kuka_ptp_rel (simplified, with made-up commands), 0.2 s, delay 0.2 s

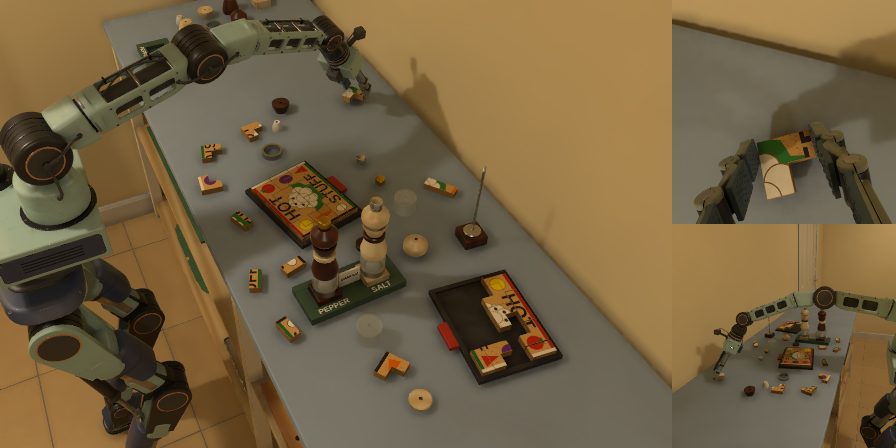R joints -9 73 13 38 0 39 -24, 832 246 50, 45 30 -84, 56 -83 0, 51. Torso joints 387. Base. Camera 97 -1152 1135, 30 63 -72, 90 -43 0

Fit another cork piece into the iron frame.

PTP_REL {A1 0.01, A2 -0.93, A3 -0.03, A4 0.01, A5 -0.01, A6 0.89, A7 0.22}
GRIP(45.8)
